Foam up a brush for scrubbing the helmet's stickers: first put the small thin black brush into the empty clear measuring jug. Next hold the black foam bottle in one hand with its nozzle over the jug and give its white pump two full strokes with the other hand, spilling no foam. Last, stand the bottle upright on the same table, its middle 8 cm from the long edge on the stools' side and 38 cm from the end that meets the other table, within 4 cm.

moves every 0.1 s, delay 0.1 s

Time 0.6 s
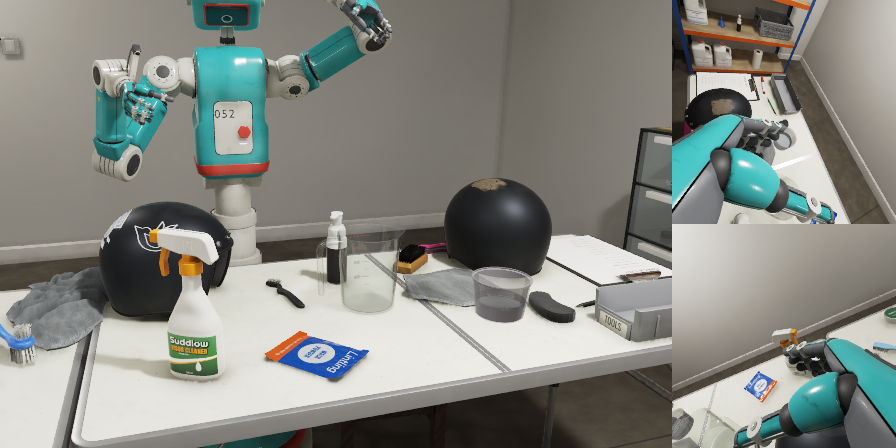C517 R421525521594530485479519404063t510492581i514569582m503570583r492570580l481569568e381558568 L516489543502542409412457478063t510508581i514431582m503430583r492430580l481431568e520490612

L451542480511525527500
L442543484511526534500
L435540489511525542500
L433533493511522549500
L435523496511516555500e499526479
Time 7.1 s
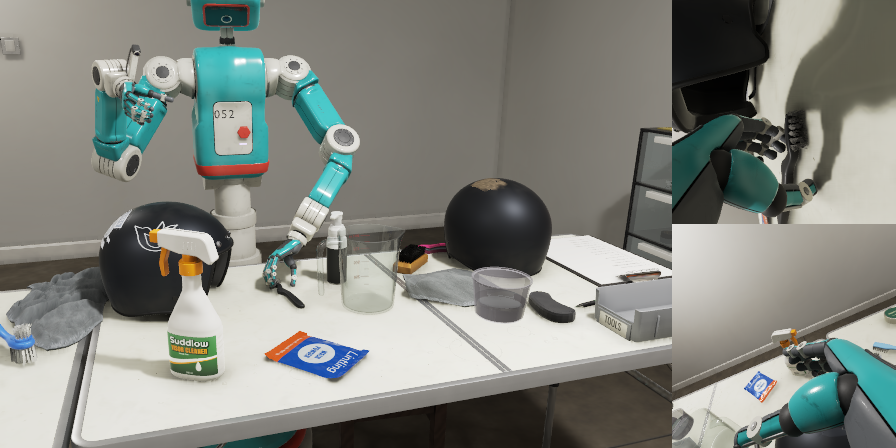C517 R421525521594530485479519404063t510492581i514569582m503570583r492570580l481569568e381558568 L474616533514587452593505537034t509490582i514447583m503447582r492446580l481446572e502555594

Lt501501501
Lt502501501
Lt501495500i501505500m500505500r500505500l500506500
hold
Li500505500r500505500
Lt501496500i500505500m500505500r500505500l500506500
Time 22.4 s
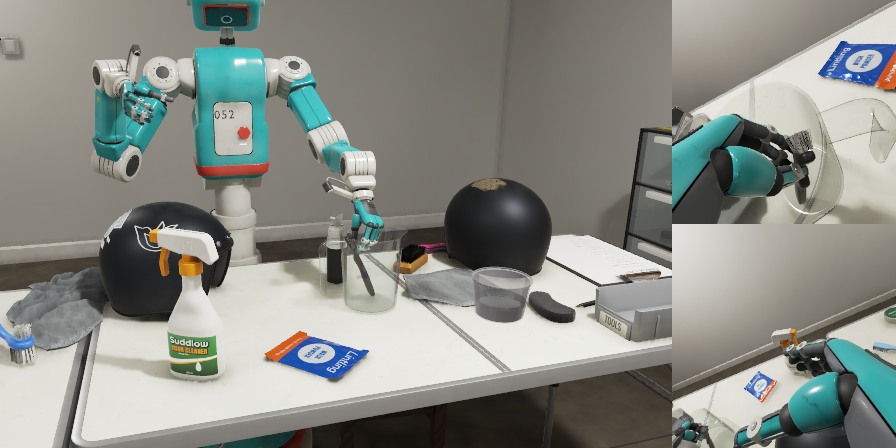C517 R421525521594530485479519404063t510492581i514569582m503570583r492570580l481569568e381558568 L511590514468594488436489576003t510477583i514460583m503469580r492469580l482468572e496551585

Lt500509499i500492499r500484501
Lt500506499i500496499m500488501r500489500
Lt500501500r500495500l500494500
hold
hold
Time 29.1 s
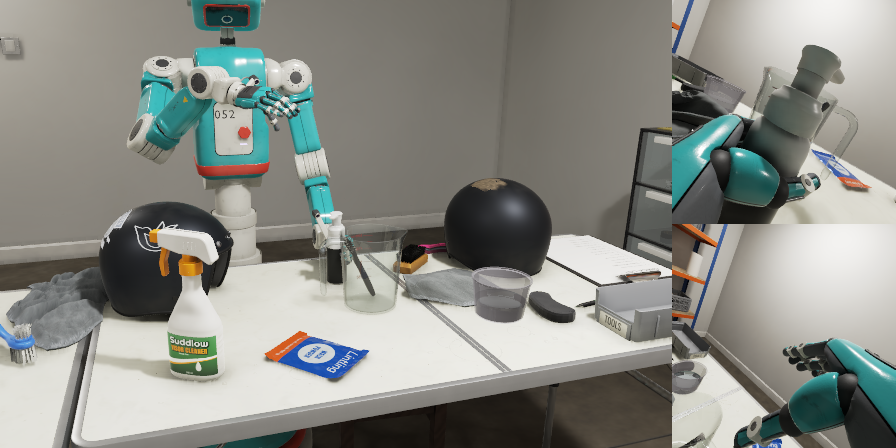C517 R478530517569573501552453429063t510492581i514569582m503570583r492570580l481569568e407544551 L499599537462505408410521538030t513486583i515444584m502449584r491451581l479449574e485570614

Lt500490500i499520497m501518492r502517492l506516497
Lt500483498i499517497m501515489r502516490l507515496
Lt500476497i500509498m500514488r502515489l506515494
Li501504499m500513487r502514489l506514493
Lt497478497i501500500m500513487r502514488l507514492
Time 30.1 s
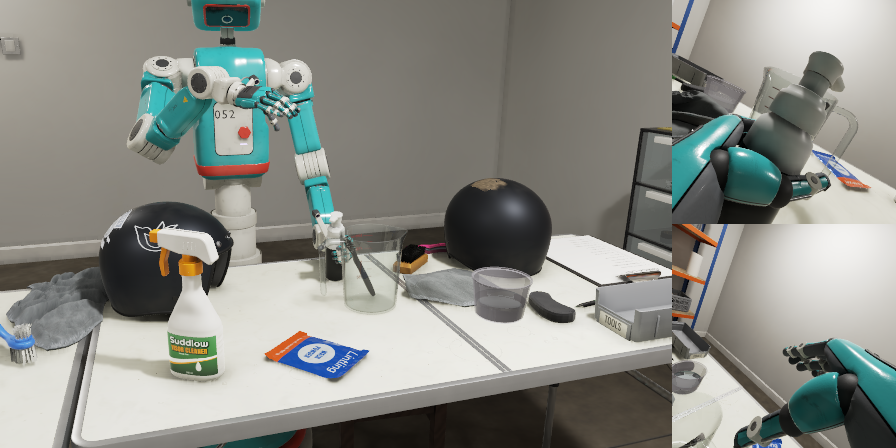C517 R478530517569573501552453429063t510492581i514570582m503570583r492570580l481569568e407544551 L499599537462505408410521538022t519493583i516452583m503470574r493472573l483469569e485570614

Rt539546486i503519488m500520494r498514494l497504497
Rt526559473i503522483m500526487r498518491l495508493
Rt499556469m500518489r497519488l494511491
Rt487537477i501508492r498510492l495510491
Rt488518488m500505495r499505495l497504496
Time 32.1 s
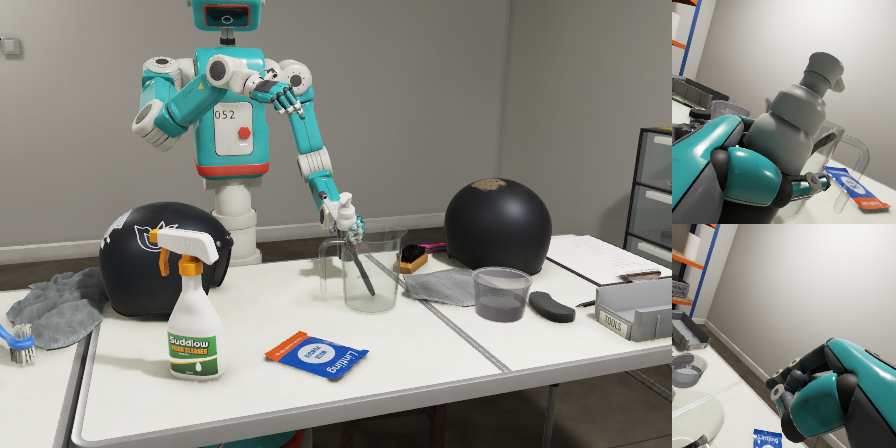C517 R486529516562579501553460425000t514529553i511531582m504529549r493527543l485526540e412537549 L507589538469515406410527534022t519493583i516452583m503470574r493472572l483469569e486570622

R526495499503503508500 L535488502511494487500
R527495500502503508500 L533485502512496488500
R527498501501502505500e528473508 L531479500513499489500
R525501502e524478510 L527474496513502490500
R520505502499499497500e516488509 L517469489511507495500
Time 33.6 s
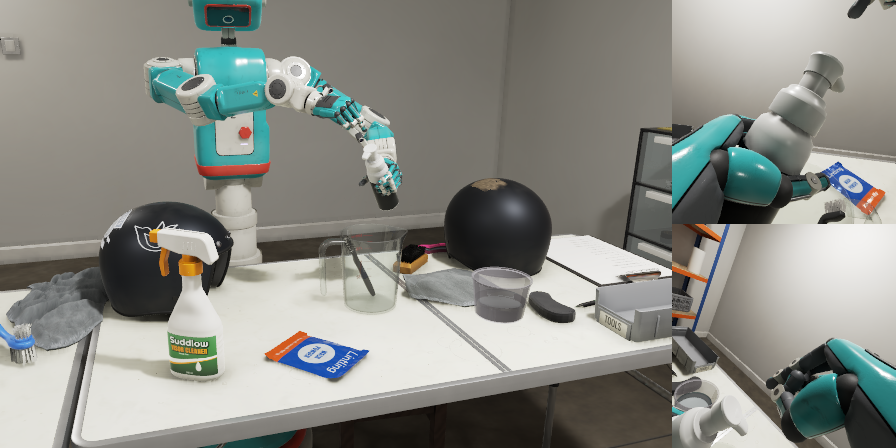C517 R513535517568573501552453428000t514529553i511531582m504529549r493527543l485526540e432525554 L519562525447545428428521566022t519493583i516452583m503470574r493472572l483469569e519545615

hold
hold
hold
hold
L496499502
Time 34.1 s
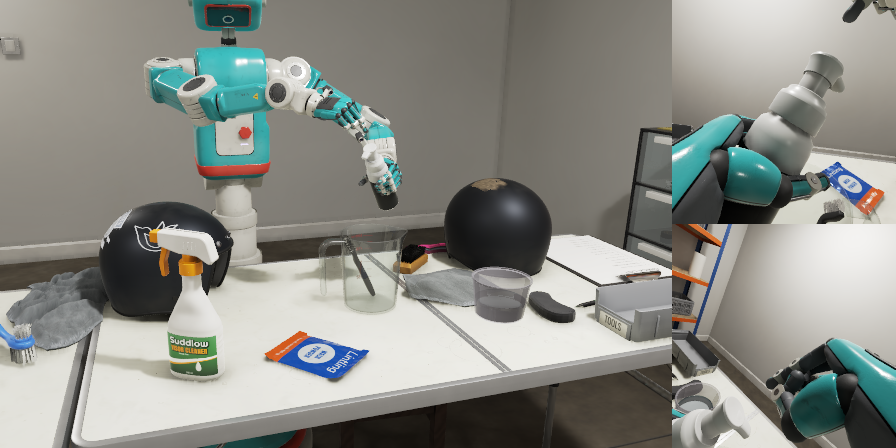C517 R514535517569572502551452429000t514529553i511531582m504529549r493527543l485526540e432525554 L519562525447545428428521566022t519493583i516452583m503470574r493472572l483469569e519545615

hold
L496499502
hold
L497498502
hold
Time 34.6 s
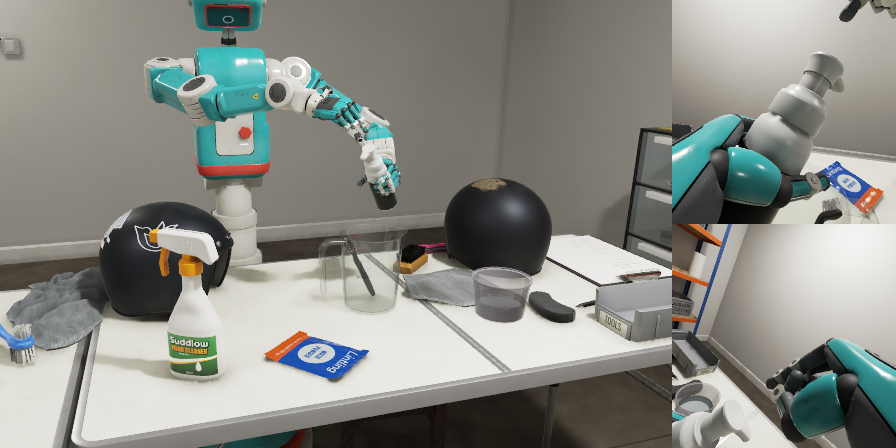C517 R514535517569572502551452429000t514529553i511531582m504529549r493527543l485526540e432525554 L519562525447545428428521566022t519493583i516452583m503470574r493472572l483469569e519546616

R497501504
R496508508502500499500
R495515512504500498500e492509497
R496516513505499498500e494506497
R499514511504499499500e499503501
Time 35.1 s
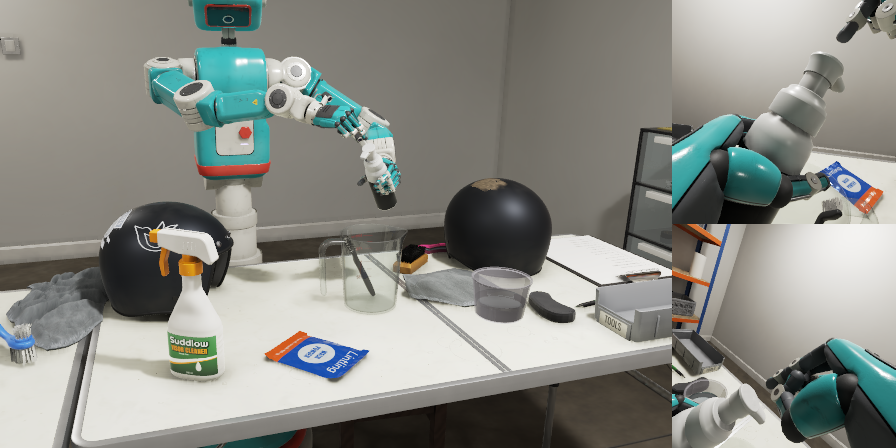C517 R513539520570571504551454427000t514529553i511531582m504529549r493527543l485526540e430527554 L519562525447545428428521566022t519493583i516452583m503470574r493472572l483469569e519546616

R501512511e503502502
R501511511e502503502
R500510511e502504502
R500510510e503505503
R500511510e504505504
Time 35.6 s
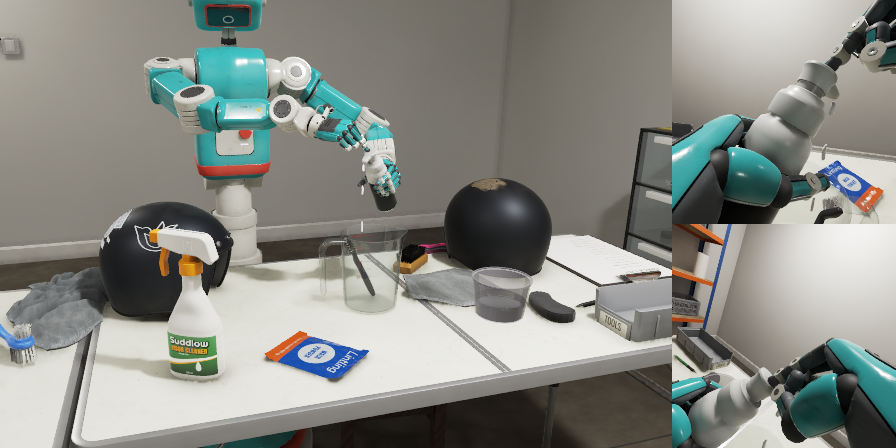C517 R514545523571570507551456426000t514529553i511535583m504529549r493527543l485526540e430529554 L519563526447545428428521566022t519493583i516452583m503470574r493472572l482469569e519546616

R501511510e503505505
R501509509i501495499e504503504
R501508508i501492498e505502504
R500507507i502489497e504501503
Ri502487497
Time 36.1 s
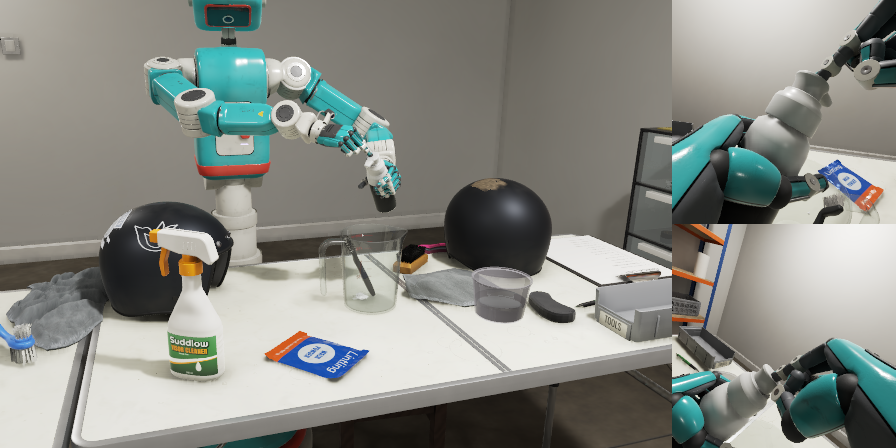C517 R515548525571570506550455426000t514529553i510541584m504529549r493527543l485526540e430531554 L519563526447544428428521566022t517493583i516451583m503470574r493473572l481470569e519546616

Ri502486496
Ri503484495
Ri503483495
R500505505i503483494
R499501503i500487496
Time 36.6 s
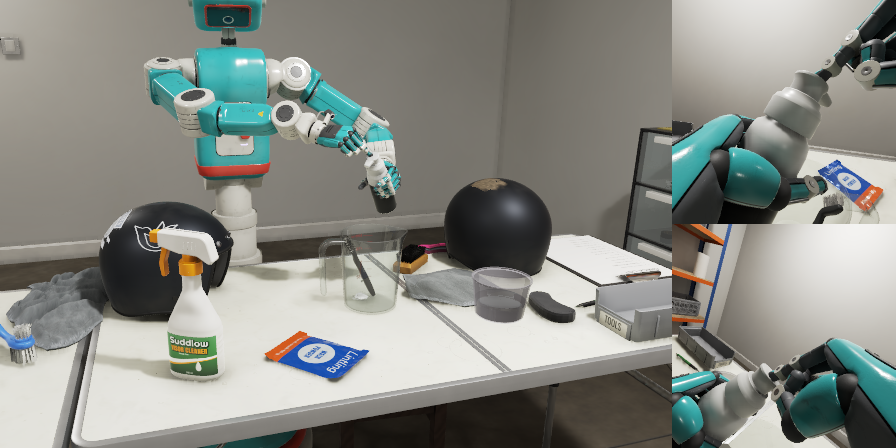C517 R515548525571570506550455426000t514529553i513539584m504529549r493527543l485526540e429531554 L519563526447544428428521566022t516493583i516451583m503471574r493473572l481470569e519546616

R498495500i501483493
R496491496i502485494
R495489494i503485494
R495490496i503487494
R496492498i501487494e502488500
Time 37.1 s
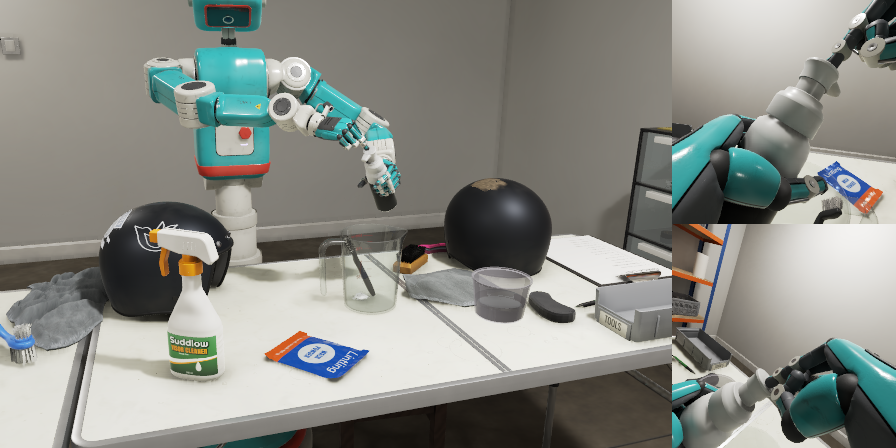C517 R514543522571570507551456426000t514529553i512530582m504529549r493527543l485526540e430527553 L519562526447544428428522566022t516493583i516452583m503471574r493473572l482470569e519546616

R496495500i502491495
Ri502493496
Ri500501500
Ri499504502
Ri499505502
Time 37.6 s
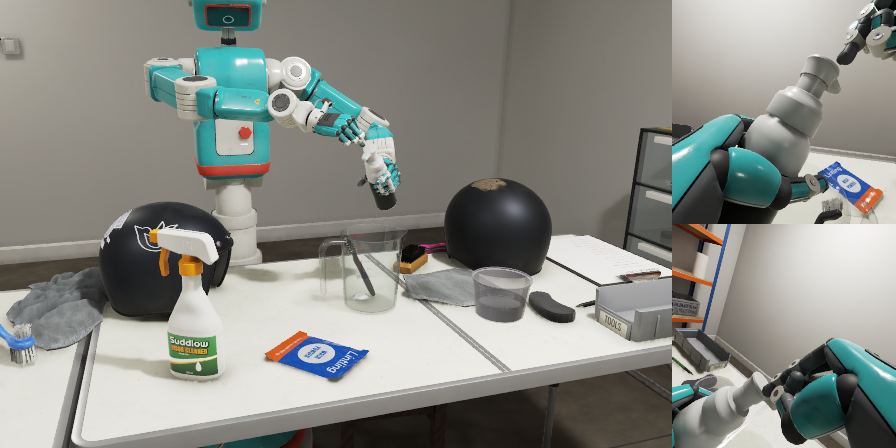C517 R514542521571571507551456426000t514529553i513524579m504529549r493527543l485526540e430524553 L519562525447544428428521566022t517493583i516451583m503471574r493473572l482470568e519546616

Ri499504502
R498499502i499504502
R500498499
R502497497i499503501
R503499498
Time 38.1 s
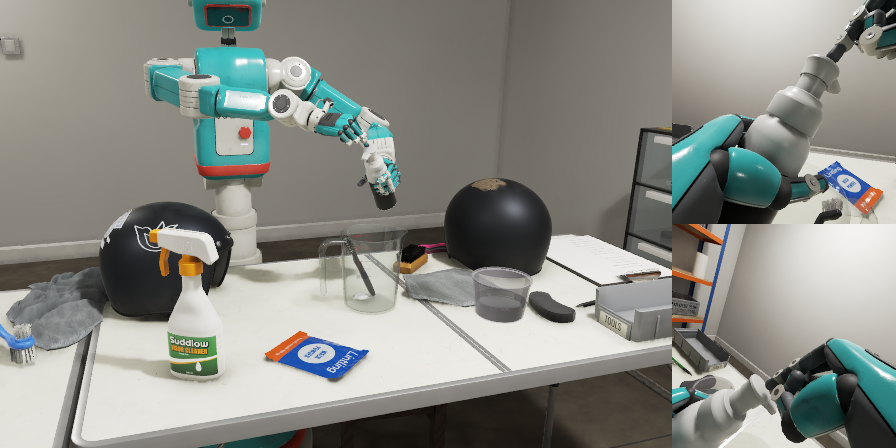C517 R515542519570571507551456426000t514529553i512530582m504529549r493527543l485526540e431523553 L519562525447545428428521566022t517493583i516451583m503471574r493473572l482470568e519546616

R502502503
R499507508
R497509511
R497509512
R497510513i500501500
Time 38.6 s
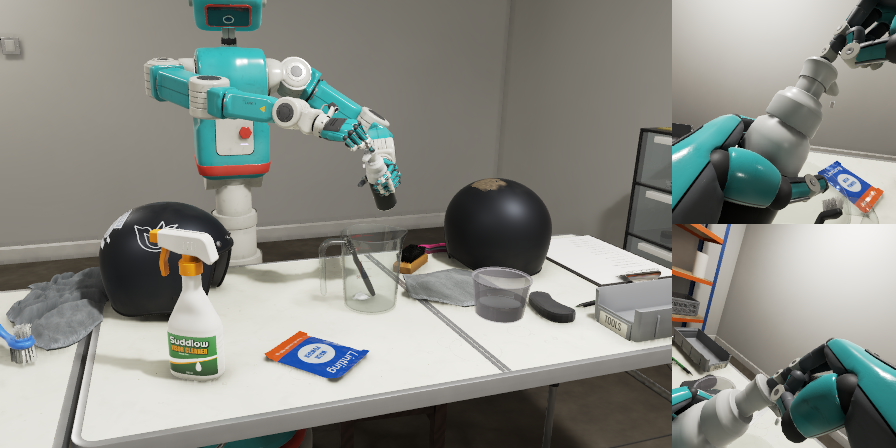C517 R517544520571570507551456426000t514529553i511533582m504529549r493527543l485526540e435523556 L519562525447545428428521566022t517493583i516451583m503471574r493473572l482470568e519546616

R498510514
R498509513
R498509511
R498507509i501493498
hold
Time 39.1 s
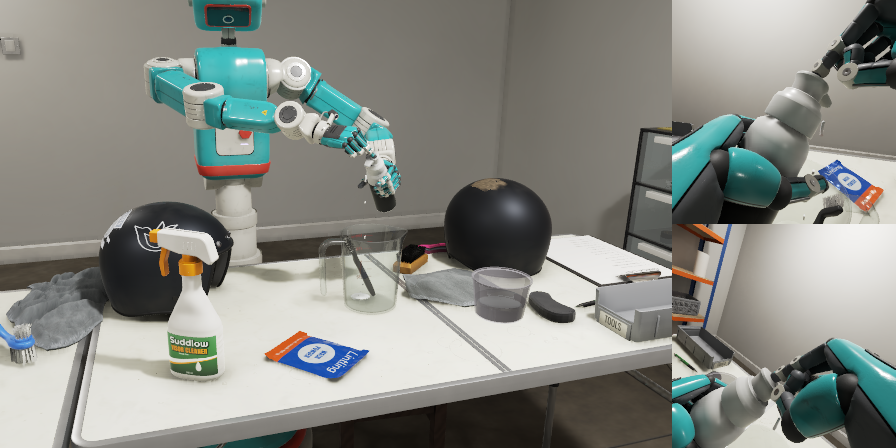C517 R517548523571570506551456426000t514529553i510540584m504529549r493527543l485526540e433527555 L519563526447544428428521566022t517493583i516451583m503471574r493473572l482471568e519546616

Ri502489497
Ri502488497
Ri502487496
Ri502486496
Ri502484495
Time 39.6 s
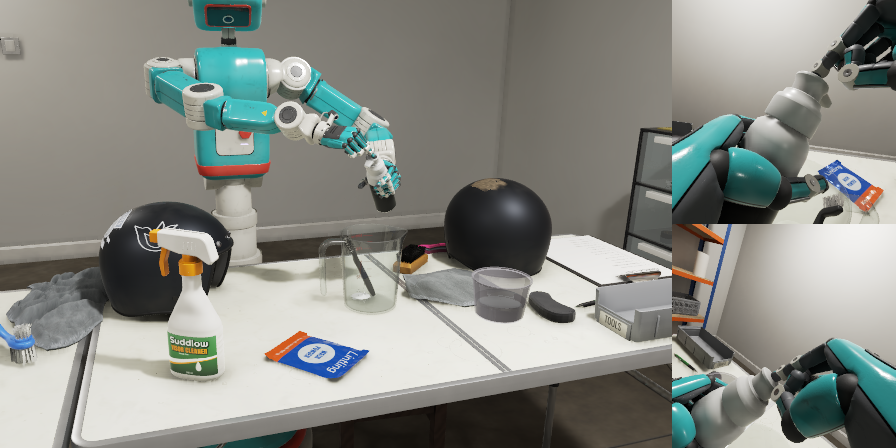C517 R517548523571570506550455426000t514529553i510541584m504529549r493527543l485526540e433528555 L519563526447544428428521566022t517493583i516451583m503471574r493473572l482471568e519546616

Ri503482494
hold
Ri503482493
Ri503481493
Ri502480492
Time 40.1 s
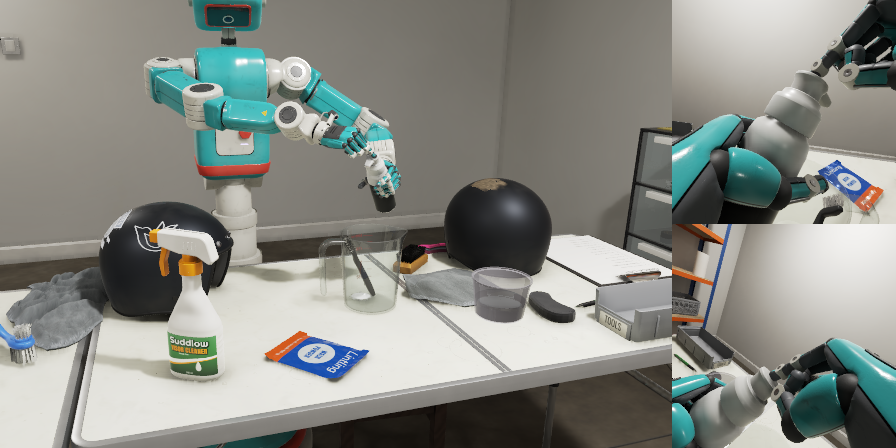C517 R517548523571570506550455426000t514529553i512540584m504529549r493527543l485526540e433528555 L519563526447544428428521566022t517493583i516451583m503471574r493473572l482471568e519546616

Ri502481492
Ri504480492
R497498502e504491501
R496491496i504479491e505483501
R486486489501499500500i504479491e495486494
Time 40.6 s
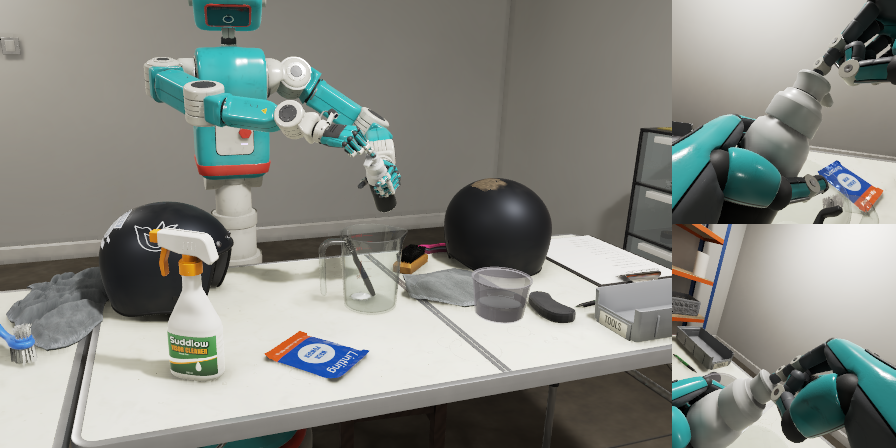C517 R516547522571570506551456426000t514529553i511536583m504529549r493527543l485526540e433526555 L519563526447544428428521566022t517493583i516451583m503471574r493473572l482471568e519546616

R474485484502498499500i504481490e482494486
R460490485502498498500i503486491e463501479
R449496489501499498500i500502501e448508478
R443499493500502498500i498509505e442513483 L492500506498502502500
R442499495500505498500i499507504e444514491 L485501512495505506500
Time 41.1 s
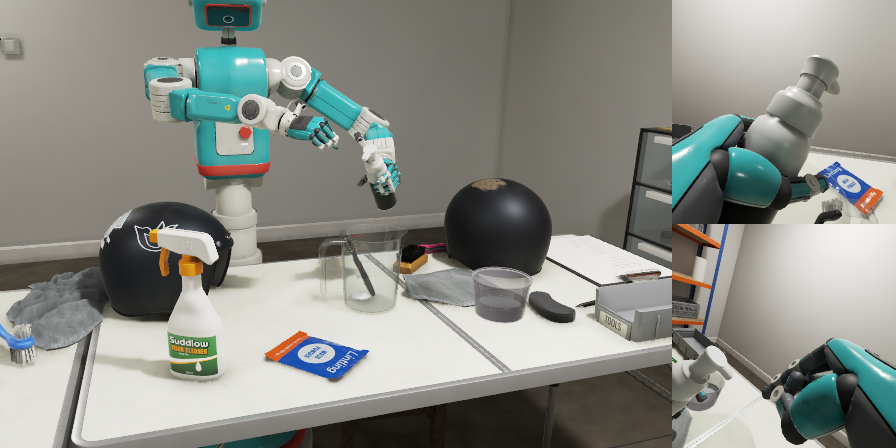C517 R499542513572568509551456426000t514529553i513522578m504529549r493527543l485526540e419524547 L518562525446544428428522566022t517493583i516451583m503471574r493473572l482471568e519546616

R443499498500507499500i499504502 L480501518493506510500
R444499500500509500500i499503501 L477503521491507513500
R445499501500511500500 L475505521490506514500e497505511
R445500502500511501500 L475506521489505515500
R445499506500512501500 L475508521488502514500
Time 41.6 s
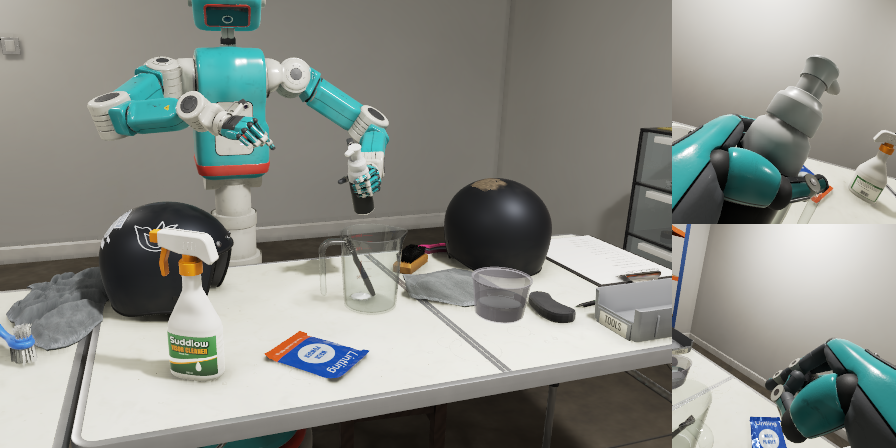C517 R469542511574568497537456419000t514529553i512530582m504529549r493527543l485526540e390532547 L507564534432520429432518571022t517493583i516451583m503471574r493473572l482471568e519546622

R446498509501513502500 L476511520487498513500
R451497512500513502500 L475515517487494511500
R458497513499512502500 L475518515487490509500
R466496513499510502500 L474519513489487505500
R474496512500508501500 L471520511491485501500
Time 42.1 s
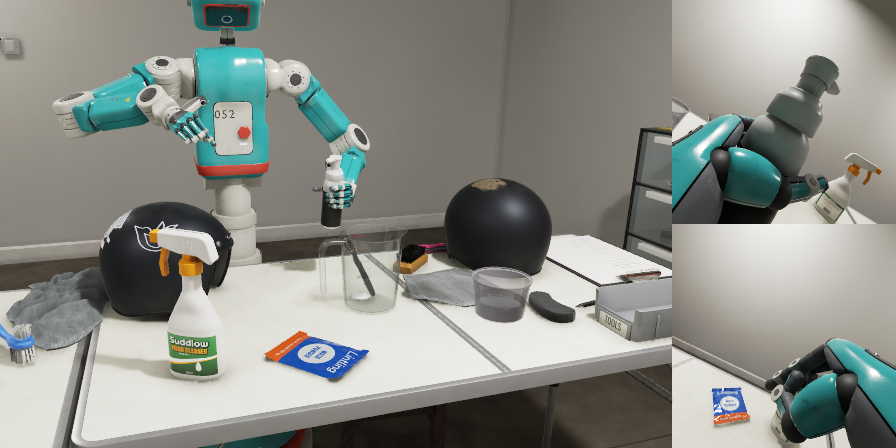C517 R443541515569570480520456412000t514529553i512530582m504529549r493527543l485526540e368533557 L495571543438488422422519559022t517493583i516451583m503471574r493473572l482471568e508558628

R485498508500504501500 L469520510493483498500
L468519509495482497500
R499500501500500500500 L467518508497482495500
R500499501 L467518508499483493500
L473522507500487494500
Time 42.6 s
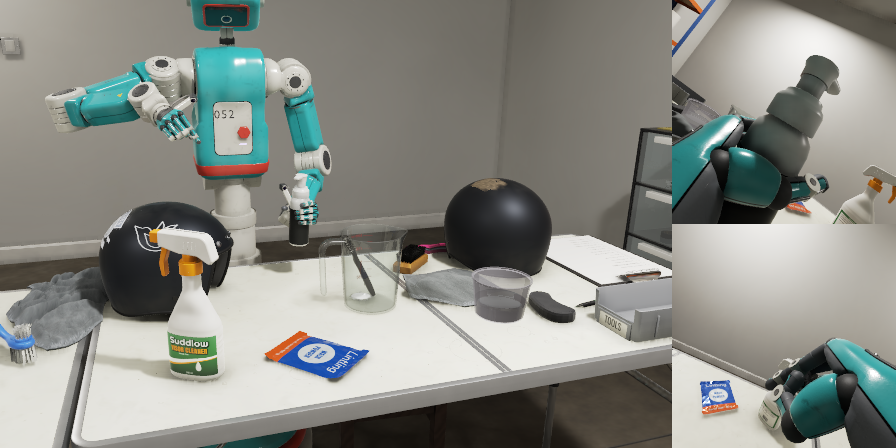C517 R438540517567571477515456411000t514529553i512530582m504529549r493527543l485526540e362531562 L478581547465482408409529529022t517493583i516451583m503471574r493473572l482471568e485570629

L481526505500491496500
L490525503
L497522501
L500514501501500500500
hold
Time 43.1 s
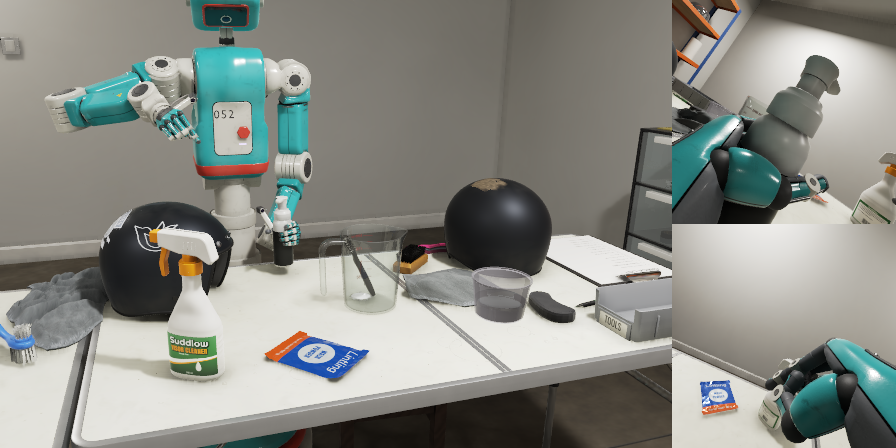C517 R438540517567571477515456411000t514529553i512530582m504529549r493527543l485526540e362531562 L471594548474484405408534519022t517493583i516451583m503471574r493473572l482471568e473572621

hold
hold
hold
hold
hold
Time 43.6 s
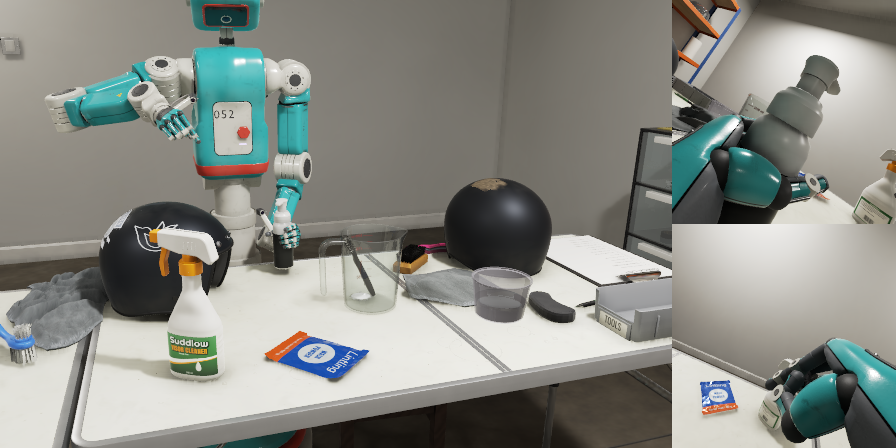C517 R438540517567571477515456411000t514529553i512530582m504529549r493527543l485526540e362531562 L471594548474485404408534519022t517493583i516451583m503471574r493473572l482471568e473572620

R502500501 L503500501
L504500500
L503499500
hold
hold
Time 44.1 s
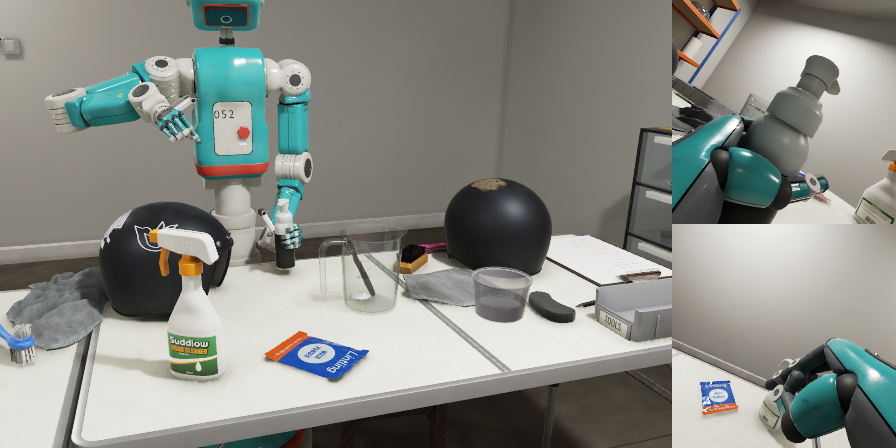C517 R438540517567571477515456411000t514529553i512530582m504529549r493527543l485526540e363531561 L472594548474485404408534519022t517493583i516451583m503471574r493473572l482471568e473572619

hold
L500502501
L500504502
L500505502
L500505501
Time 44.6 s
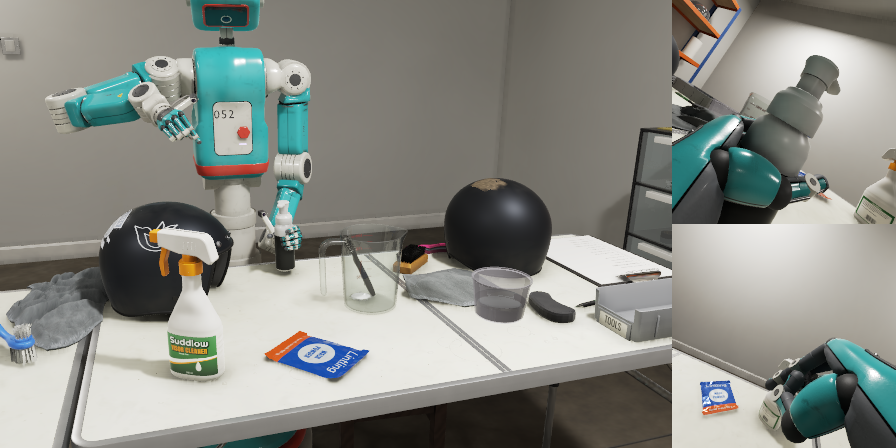C517 R438540517567571477515456411000t514529553i512530582m504529549r493527543l485526540e363531561 L472596548474485405408534519022t517493583i516451583m503471574r493473572l482471568e473572619

L501506501
L501506501499499501500
L500505502
L500505502
L500498501
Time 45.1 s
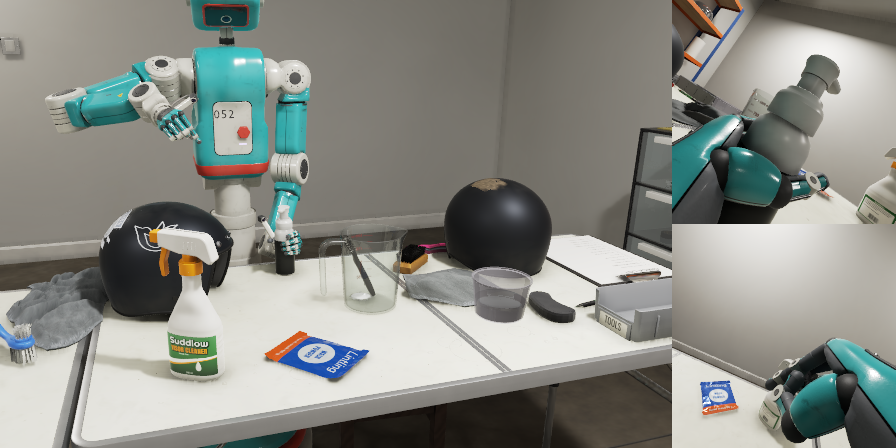C517 R438540517567571477515456411000t514529553i512530582m504529549r493527543l485526540e363531561 L472598548475484405407533518021t519492583i517450583m503471574r493473572l483471568e471571614

hold
hold
hold
L501499502
hold
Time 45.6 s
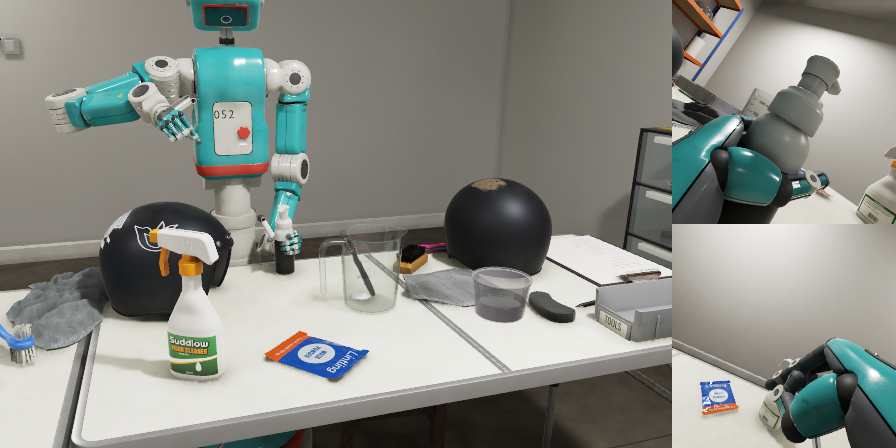C517 R438540517567571477515456411000t514529553i512530582m504529549r493527543l485526540e363531561 L472598548475484404407533518021t519491583i517450583m503471574r493474571l483471568e472571615

Lt496490500i500503500m500505494r501505495l503505497
Lt499498500i500501500m500501499r500501499l501501499
Lt500502500i500498500m500499500r500499500l500499500
Lt500503500i500496500m500497501r500498500l500498500
Lt498505500i500493500m500489503r499490503l502492502
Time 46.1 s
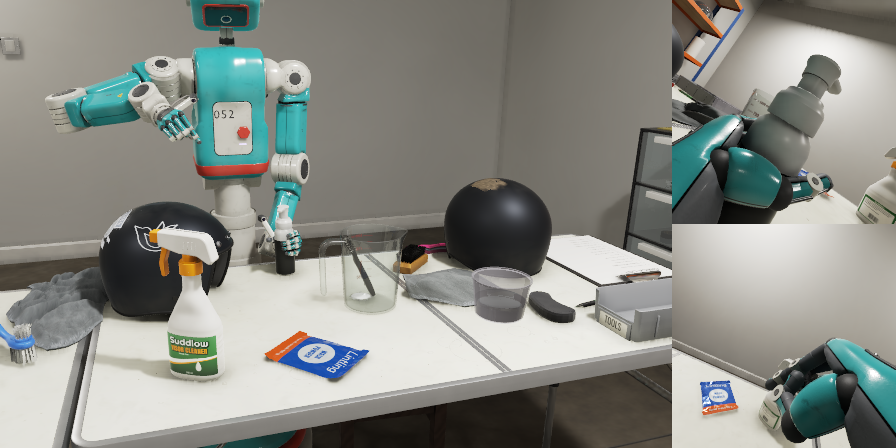C517 R438540517567571477515456411000t514529553i512530582m504529549r493527543l485526540e363531561 L472598548475484404407533518027t520495582i517448583m503469575r493471573l481469569e472571615

Lt494513498i500482498m500470506r498469507l505471502
Lt492515497i499480496m500463505r498458505l505462495
Lt490514496i498483495m500476504r499472504l501474496
Lt495505499i497495499m499487501l499489496
Lt498499501i498502502r500498500l498497499
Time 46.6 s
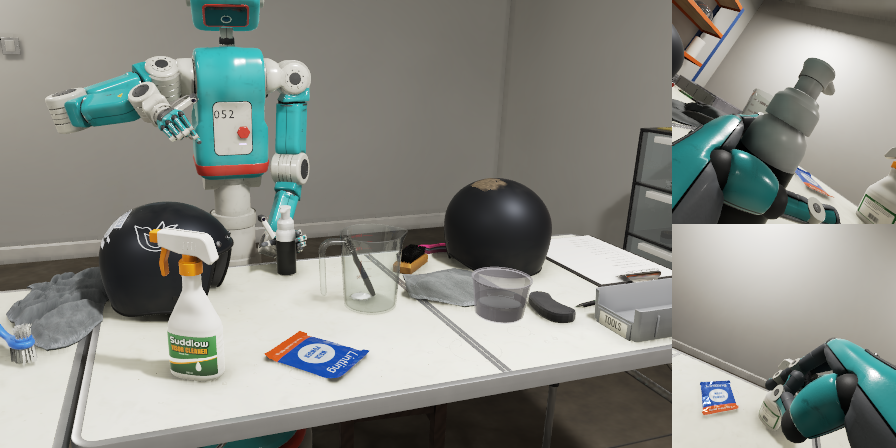C517 R438540517567571477515456411000t514529553i512530582m504529549r493527543l485526540e363531561 L472598548475484404407533518063t511512580i515426580m503434582r491432580l484434569e472571615

Lt500496502i499505503r500498500
Lm500499500l499498499
Lm500499500
Li500502500
Lt499498500
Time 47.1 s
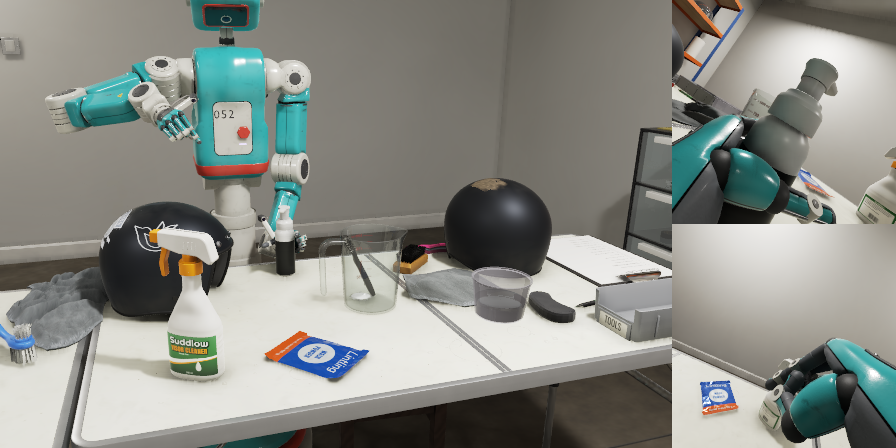C517 R438540517567571477515456411000t514529553i512530582m504529549r493527543l485526540e363531561 L472598548475484404407533518063t511509581i514430582m502431583r491430580l482432568e472571615

hold
hold
Lt499499500i500498499
L501499505t500501500i500497499
L504498515i500496499
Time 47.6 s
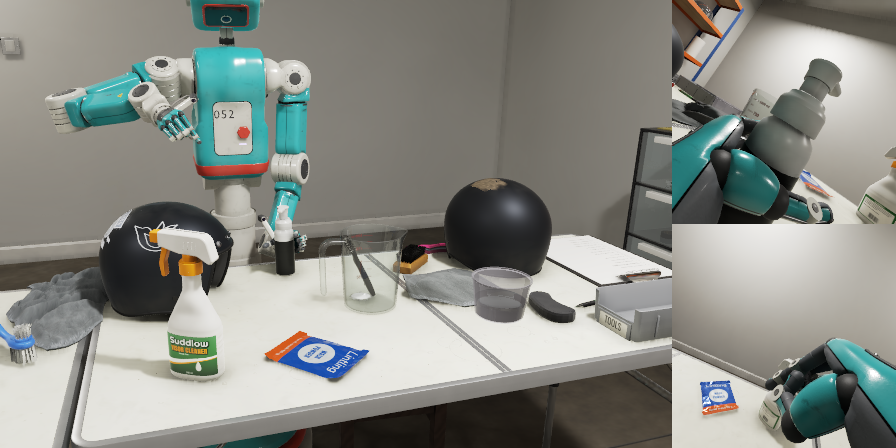C517 R438540517567571477515456411000t514529553i512530582m504529549r493527543l485526540e363531561 L472598549475484404407533518063t510507581i514433583m502430583r491430580l482432568e472571615

L507495526
L510490534i500498499
L510485536
L508481532
L507480526
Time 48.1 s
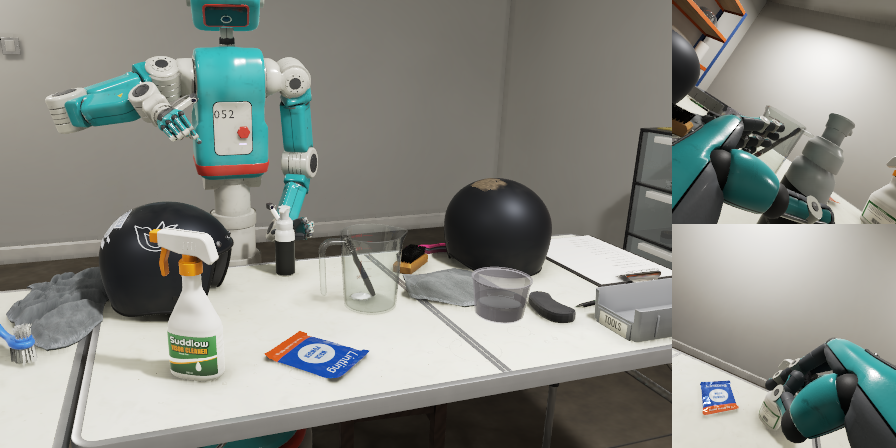C517 R438540517567571477515456411000t514529553i512530582m504529549r493527543l485526540e363531561 L476593563475484404407533518063t510508581i514430582m502430583r491430580l482432568e477571631

L506482520
L504487515
L502493508
hold
hold
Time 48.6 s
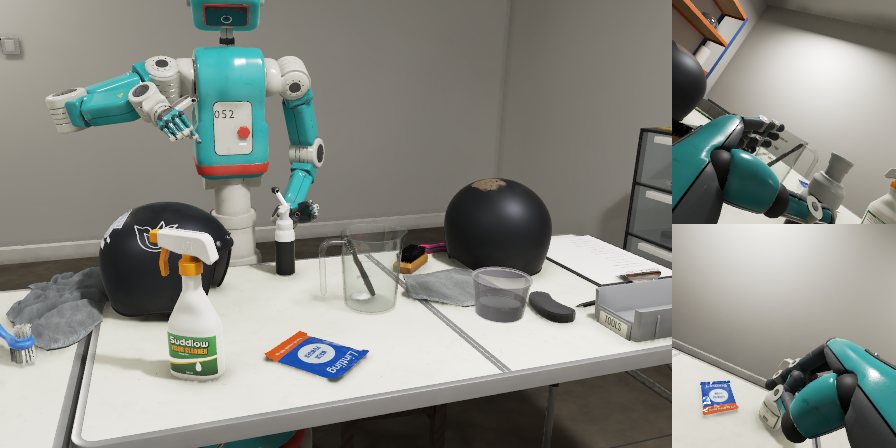C517 R438540517567571477515456411000t514529553i512530582m504529549r493527543l485526540e363531561 L478587571475484404407533518063t510508581i514430582m502430583r491430580l482432568e480566644

hold
hold
hold
L500501501
hold
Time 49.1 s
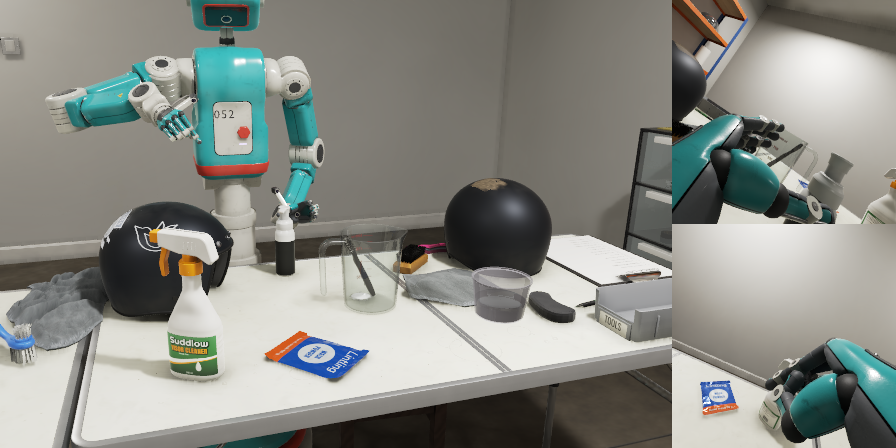C517 R438540517567571477515456411000t514529553i512530582m504529549r493527543l485526540e363531561 L478587571475484404407533518063t510508581i514430582m502430583r491430580l482432568e480566644

hold
hold
hold
hold
hold
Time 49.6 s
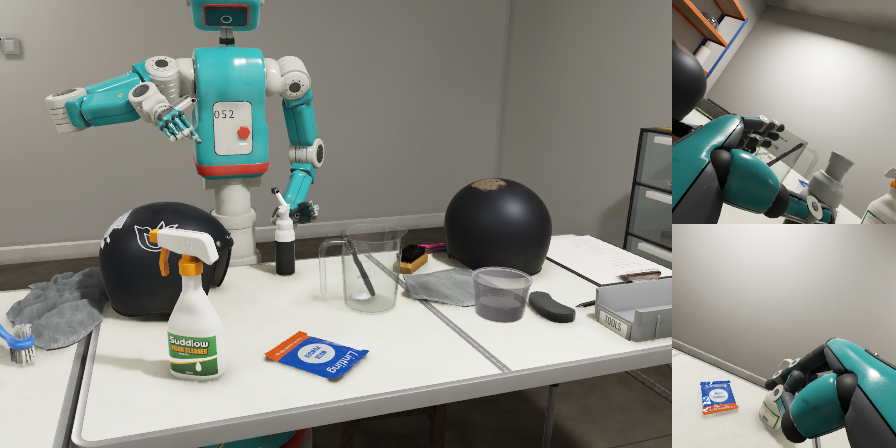C517 R438540517567571477515456411000t514529553i512530582m504529549r493527543l485526540e363531561 L478587571475484404407533518063t510508581i514430582m502430583r491430580l482432568e480566643

hold
hold
hold
hold
hold
